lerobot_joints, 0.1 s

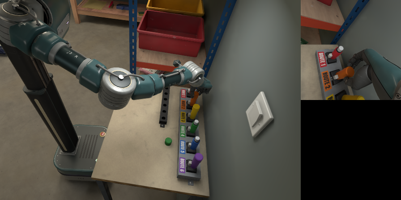R joints 71 26 -85 63 76 -41 -2, 698 -45 133, 2 0 -100, 78 63 2, 28, tips 15 23 124, 23 66 125, 7 65 125, -10 43 56, -22 42 51. Torso joints 815. Base. Camera 443 -678 786, 4 66 -75, 100 2 7
{"j1.pos": 70.8, "j2.pos": 25.8, "j3.pos": -85.0, "j4.pos": 62.8, "j5.pos": 76.2, "j6.pos": -41.2, "j7.pos": -1.9, "grip.pos": 29, "thumb_x.pos": 14.6, "thumb_y.pos": 22.9, "thumb_z.pos": 124.2, "index_x.pos": 23.3, "index_y.pos": 65.7, "index_z.pos": 125.4, "middle_x.pos": 6.5, "middle_y.pos": 65.2, "middle_z.pos": 125.4, "ring_x.pos": -10.0, "ring_y.pos": 42.8, "ring_z.pos": 56.2, "little_x.pos": -22.1, "little_y.pos": 41.9, "little_z.pos": 51.3, "t1.pos": 815.3, "forward.pos": 0.0, "left.pos": 0.0, "turn_left.pos": 0.0}

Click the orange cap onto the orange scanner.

{"j1.pos": 70.9, "j2.pos": 25.8, "j3.pos": -84.9, "j4.pos": 62.8, "j5.pos": 76.2, "j6.pos": -41.2, "j7.pos": -1.9, "grip.pos": 35, "thumb_x.pos": 14.6, "thumb_y.pos": 18.9, "thumb_z.pos": 124.2, "index_x.pos": 23.3, "index_y.pos": 70.7, "index_z.pos": 125.5, "middle_x.pos": 6.5, "middle_y.pos": 71.2, "middle_z.pos": 125.4, "ring_x.pos": -10.0, "ring_y.pos": 42.8, "ring_z.pos": 57.2, "little_x.pos": -21.8, "little_y.pos": 41.8, "little_z.pos": 51.5, "t1.pos": 815.3, "forward.pos": 0.0, "left.pos": 0.0, "turn_left.pos": 0.0}
